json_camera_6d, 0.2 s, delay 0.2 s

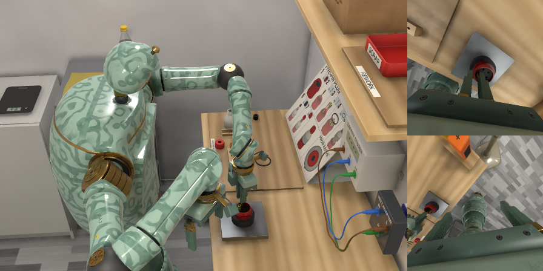R 6 230 1157, 2 78 63, -55 53 -64, 110. L 123 201 1530, 2 79 61, 39 56 -73, 13. Base. Camera 1216, -2 -78 -63
{"right": {"position": [0.006, 0.230, 1.157], "rotation": [0.835, 0.332, -0.438, -0.549, 0.533, -0.644], "gripper": 0.110}, "left": {"position": [0.123, 0.201, 1.530], "rotation": [0.921, -0.251, 0.298, 0.389, 0.559, -0.733], "gripper": 0.013}, "base": [0.000, 0.000, 0.000]}

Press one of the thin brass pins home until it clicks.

{"right": {"position": [0.008, 0.230, 1.157], "rotation": [0.835, 0.332, -0.438, -0.549, 0.533, -0.644], "gripper": 0.110}, "left": {"position": [0.122, 0.172, 1.540], "rotation": [0.958, -0.190, 0.214, 0.286, 0.595, -0.751], "gripper": 0.014}, "base": [0.000, 0.000, 0.000]}
